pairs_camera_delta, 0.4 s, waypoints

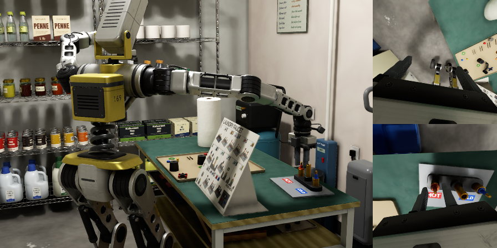R 463 160 1770, 3 98 19, 49 16 -86, 35. L -308 -252 2220, 2 98 19, 91 6 -41, 110. Base. Camera 581, -2 -98 -19

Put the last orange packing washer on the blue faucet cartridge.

R: position x=-24 y=-54 z=+15 rotation rx=+0.1 ry=+2.7 rz=+0.5 | L: position x=+0 y=+0 z=+0 | base forward=+0 left=+0 turn_left=+0.0
